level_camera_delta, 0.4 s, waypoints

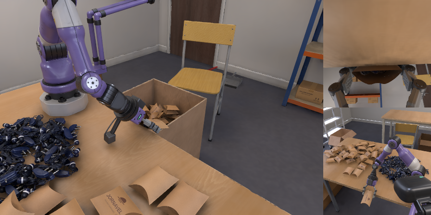R -36 426 592, 43 77 48, -74 0 67, 67. Camera 1171, 1 52 85, 100 -1 0

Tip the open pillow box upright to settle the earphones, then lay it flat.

R498484499500500500498
